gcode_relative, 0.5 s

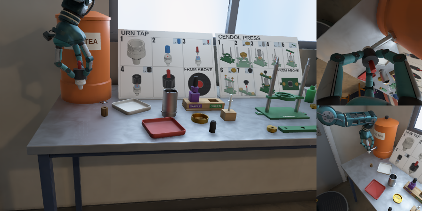R 582 21 142, 13 -18 -98, 61 -76 22, 33, tips 0 -24 151, 22 13 151, -22 12 151. Base. Camera -236 -262 334, 94 2 -34, 4 -100 5

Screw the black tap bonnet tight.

G91 G1 X0.0 Y0.8 Z-0.4 A0.2 B0.2 C-13.8 S37.6
M100 (thumb) 0.0 -21.9 9.2
M100 (index) 29.3 16.9 16.1
M100 (middle) -28.5 17.1 16.0
